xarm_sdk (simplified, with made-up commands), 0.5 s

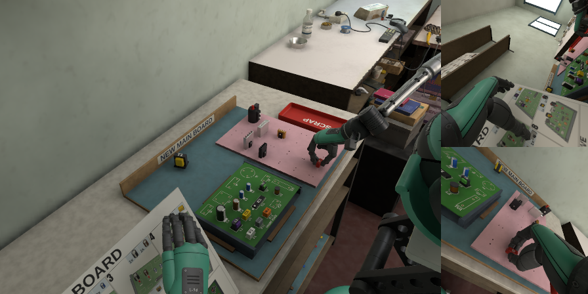R 353 -212 45, 4 0 -100, 100 1 4, 7, tips 15 37 123, 23 58 125, 6 59 125, -9 40 59, -21 39 53. L 397 362 220, 74 -33 -59, -27 65 -71, 96, tips 15 12 123, 21 -106 124, 4 -106 125, -13 -107 122, -28 -104 102. Base. Camera 106 604 765, 48 -61 -63, -80 -60 -3
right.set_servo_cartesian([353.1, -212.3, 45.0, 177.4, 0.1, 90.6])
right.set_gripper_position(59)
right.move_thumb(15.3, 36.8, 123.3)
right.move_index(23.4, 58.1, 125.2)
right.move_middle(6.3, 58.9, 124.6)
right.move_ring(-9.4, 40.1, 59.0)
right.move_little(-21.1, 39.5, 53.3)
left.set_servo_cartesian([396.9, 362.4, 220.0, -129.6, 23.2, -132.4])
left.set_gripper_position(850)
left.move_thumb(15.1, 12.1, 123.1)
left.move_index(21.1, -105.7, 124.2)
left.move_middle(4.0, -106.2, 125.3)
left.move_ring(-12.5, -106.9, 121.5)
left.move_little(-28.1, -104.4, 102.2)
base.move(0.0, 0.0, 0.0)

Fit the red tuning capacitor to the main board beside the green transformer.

right.set_servo_cartesian([366.6, -189.7, 84.2, 177.5, 0.2, 90.1])
right.set_gripper_position(0)
right.move_thumb(18.3, 61.9, 112.3)
right.move_index(21.4, 44.1, 119.2)
right.move_middle(5.3, 46.9, 118.6)
right.move_ring(-10.5, 41.7, 56.0)
right.move_little(-21.2, 41.0, 51.6)
left.set_servo_cartesian([396.8, 362.5, 220.1, -129.6, 23.2, -132.4])
base.move(-0.1, 0.0, 0.0)
